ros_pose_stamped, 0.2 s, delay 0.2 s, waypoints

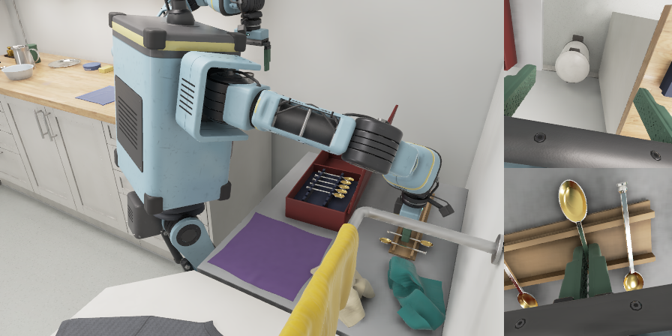R 434 -496 21, 1 0 -100, -89 -46 0, 4. L 331 153 387, 0 0 -100, -41 91 0, 110. Base. Camera -370 -987 750, 45 74 -50, 85 -53 -2
right_pose: {position: {x: 0.4342, y: -0.4958, z: 0.0208}, orientation: {x: 0.853, y: -0.521, z: 0.003, w: 0.000}}
right_gripper: {position: 0.0042}
left_pose: {position: {x: 0.3311, y: 0.1530, z: 0.3868}, orientation: {x: -0.210, y: 0.978, z: -0.001, w: 0.000}}
left_gripper: {position: 0.1100}
base: {forward: 0.0000, left: 0.0000, turn_left: 0.000}

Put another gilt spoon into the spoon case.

right_pose: {position: {x: 0.4342, y: -0.4958, z: 0.0248}, orientation: {x: 0.851, y: -0.525, z: 0.004, w: 0.000}}
right_gripper: {position: 0.0038}
left_pose: {position: {x: 0.3313, y: 0.1520, z: 0.3863}, orientation: {x: -0.210, y: 0.978, z: -0.001, w: 0.000}}
